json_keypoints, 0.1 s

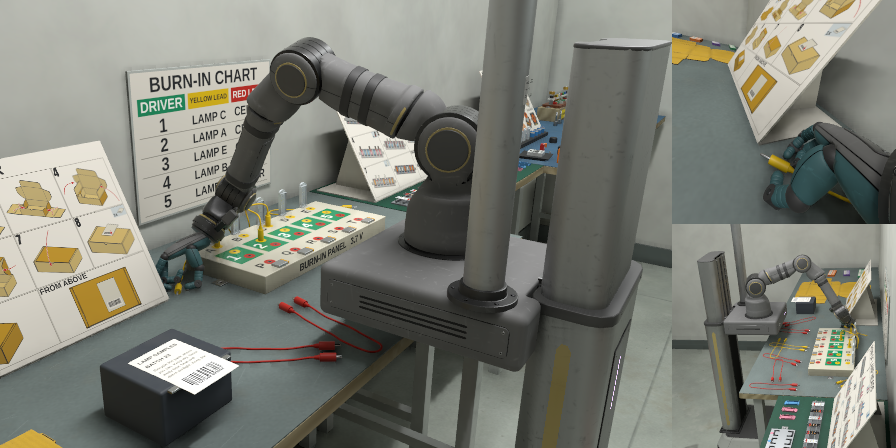R 504 151 -2, -32 38 -87, 76 65 0, 11, tips 15 23 90, 14 57 91, 5 36 62. Base. Camera -308 905 499, 51 -80 -32, -84 -54 2
{"arm": {"points": [542.5, 106.0, 102.4, 492.0, 140.8, -1.9, 515.6, 161.2, -1.8], "thumb": [14.9, 22.8, 90.4], "index": [14.3, 56.8, 91.2], "middle": [5.4, 36.5, 62.4]}, "base": [0.0, 0.0, 0.000]}

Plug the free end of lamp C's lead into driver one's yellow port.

{"arm": {"points": [542.1, 105.2, 102.6, 493.7, 141.8, -1.8, 512.9, 158.4, -1.7], "thumb": [14.8, 26.8, 90.4], "index": [15.3, 51.8, 91.3], "middle": [5.4, 36.5, 61.8]}, "base": [0.2, 0.1, 0.000]}
